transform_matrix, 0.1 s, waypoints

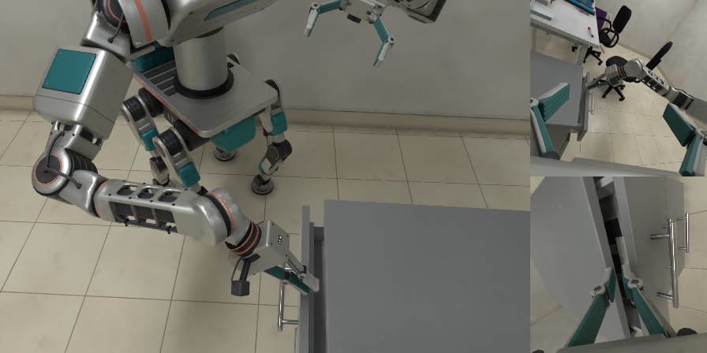R 797 -286 122, 47 45 -76, -54 -54 -64, 13. L 571 6 433, 42 -86 -29, -82 -50 28, 144. Camera 1079 -640 919, -51 44 -73, 65 76 0
right matrix: 0.703 -0.538 0.465 0.797 -0.711 -0.544 0.446 -0.286 0.013 -0.644 -0.765 0.122; gripper: 0.013
left matrix: 0.381 -0.823 0.420 0.571 -0.123 -0.496 -0.860 0.006 0.916 0.276 -0.290 0.433; gripper: 0.144

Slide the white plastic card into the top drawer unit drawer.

right matrix: 0.705 -0.535 0.466 0.783 -0.709 -0.543 0.450 -0.302 0.012 -0.648 -0.762 0.151
left matrix: 0.382 -0.823 0.421 0.571 -0.123 -0.496 -0.859 0.006 0.916 0.276 -0.291 0.433
